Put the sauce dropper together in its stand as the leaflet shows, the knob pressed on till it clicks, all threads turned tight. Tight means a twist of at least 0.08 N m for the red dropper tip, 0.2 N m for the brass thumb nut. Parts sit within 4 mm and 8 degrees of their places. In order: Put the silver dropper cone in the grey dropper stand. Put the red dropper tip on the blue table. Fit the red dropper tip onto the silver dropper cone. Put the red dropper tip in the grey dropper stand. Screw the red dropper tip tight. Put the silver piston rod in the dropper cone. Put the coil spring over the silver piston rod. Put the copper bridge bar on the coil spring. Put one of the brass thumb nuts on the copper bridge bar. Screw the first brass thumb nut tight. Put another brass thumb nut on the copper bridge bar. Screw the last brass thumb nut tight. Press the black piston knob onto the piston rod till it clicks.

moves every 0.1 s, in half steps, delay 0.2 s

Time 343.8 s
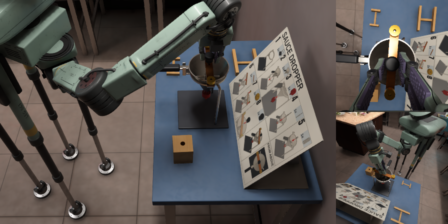C552 R525679441498595532600500508027e453666394

hold
R504514499
R502508499
R503502501
R503496501
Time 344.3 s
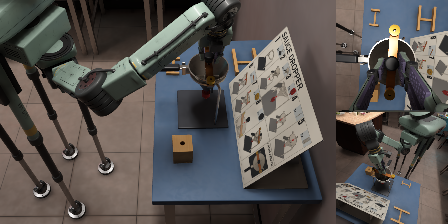C552 R525679441498595532600500508027e453666394

hold
R500496500
hold
hold
R500496500499500498516
hold
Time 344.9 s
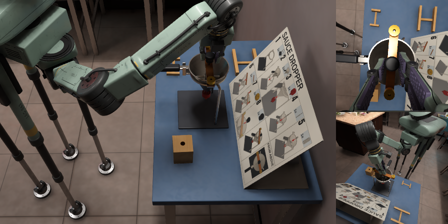C552 R525678441497595532600500508027e453665395

hold
hold
R500502500
hold
R499494504500500500506
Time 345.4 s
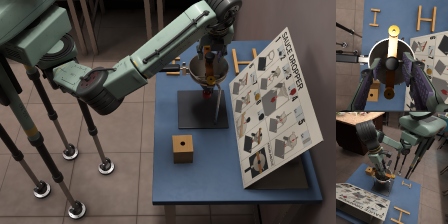C552 R525678441498595532600500508044e453665395

R499480515
R498474543
R497480579e518478534
R505484600e536488543
R514480603e550498555
R520478597e549492562
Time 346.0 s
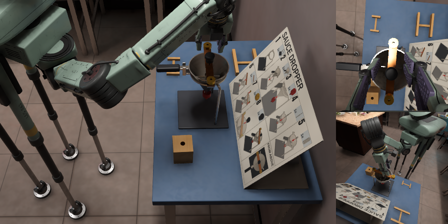C552 R525673453498595531600500508050e458662402

R522476596e543484570
R519478586e535482566
R514484567e524486553
R510490541502500499500e514492533
R505496515
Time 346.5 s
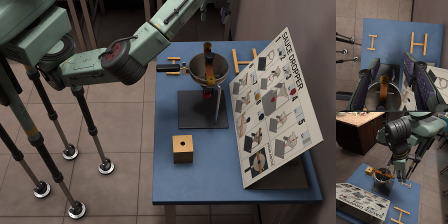C552 R530667478497595531600500508050e469658419

hold
hold
hold
hold
hold
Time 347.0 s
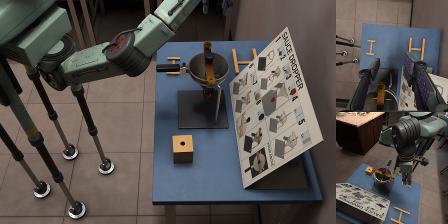C552 R531667481497595532600500508050e469658420

hold
hold
hold
hold
hold
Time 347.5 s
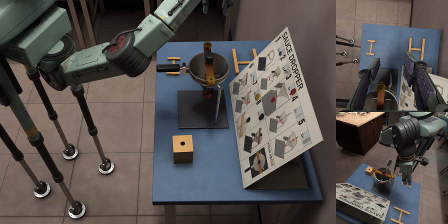C552 R531667481497595532600500508050e469658420

hold
hold
hold
hold
hold
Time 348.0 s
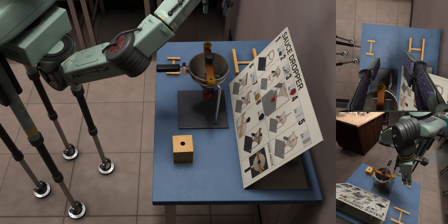C552 R531667481497595532600500508050e469658420

done
